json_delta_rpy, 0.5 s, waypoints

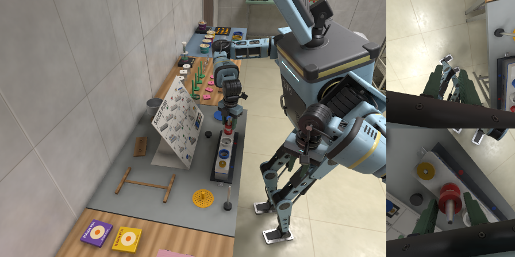R 371 -35 131, -1 0 -100, -64 77 1, 46. L 254 403 278, 0 0 -100, 72 -70 0, 29. Base. Camera 630 904 916, -7 -76 -64, -99 11 -3

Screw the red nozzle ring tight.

{"right": {"position": {"x": 0.1, "y": 0.1, "z": -0.1}, "rotation": {"roll": 0.1, "pitch": 0.0, "yaw": 30.6}, "grip": 0.28}}
